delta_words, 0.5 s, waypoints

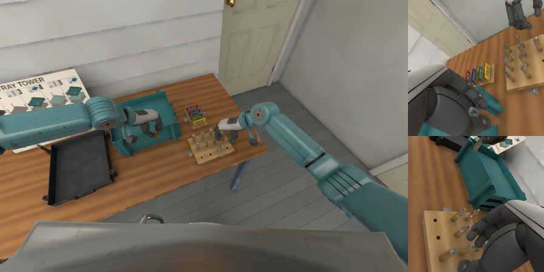R 90 583 377, 0 100 0, -91 0 42, 30, tips 15 24 124, 24 69 125, 6 69 125. L -190 516 364, 1 100 0, -57 0 -82, 8, tips 15 -35 125, 24 -58 125, 7 -57 125. Base. Camera 717, 0 83 56, 100 0 0

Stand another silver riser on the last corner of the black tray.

R left 18 down 69 away 3 tipaway 0t500501500m500500500 L right 0 tipaway 0 close 8t500496499i499501500m500502499 B500500500
